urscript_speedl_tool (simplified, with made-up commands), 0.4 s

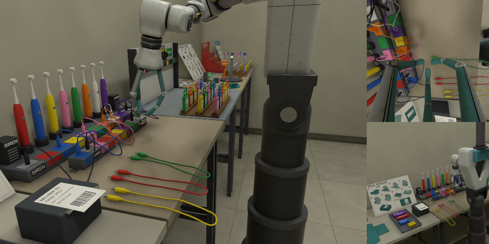R -133 245 859, -19 97 12, 51 20 -84, 22, tips 0 -18 199, 15 8 199, -15 9 200. Base. Camera 391, 0 31 95, 100 1 0

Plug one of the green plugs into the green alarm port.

speedl(in_tool([-0.005, 0.072, 0.056, 0.07, -0.04, -0.70]), a=5)
rq_move(223)
set_thumb([0.000, 0.000, 0.000])
set_index([0.000, 0.000, 0.000])
set_middle([0.000, 0.000, 0.000])
set_base([0.000, 0.000, 0.000])
